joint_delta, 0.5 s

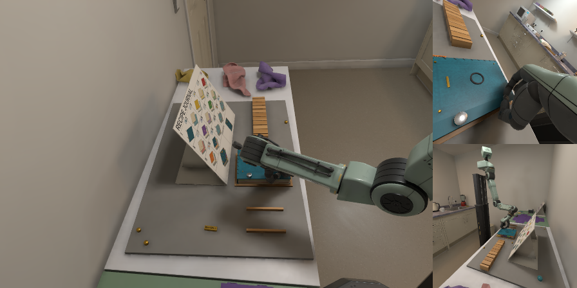R joints 25 14 76 -37 -103 108, 428 -304 45, -2 -3 -100, -73 -68 4, 4, tips 20 40 128, 25 71 131, 8 54 75, -13 51 68. Torso joints 831. Base. Camera 499 373 817, 15 -73 -67, -99 -12 -8

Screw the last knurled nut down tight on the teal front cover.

R502500501506497496502t499499500i500501500m500500500r500500500 B500500500
